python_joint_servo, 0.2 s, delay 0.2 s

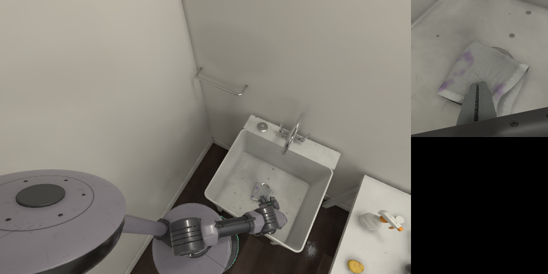R joints 46 109 57 58 47 9, 433 -187 579, 42 45 -79, 73 -68 0, 2. Torso joints 228. Camera 106 -159 2093, 31 32 -89, 52 -84 -12
arm.servo_j([0.805, 1.901, 1.002, 1.014, 0.826, 0.157])
arm.gripper.move(0.002)
torso.move(0.228)

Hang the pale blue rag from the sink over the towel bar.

arm.servo_j([0.811, 1.898, 1.008, 1.010, 0.824, 0.155])
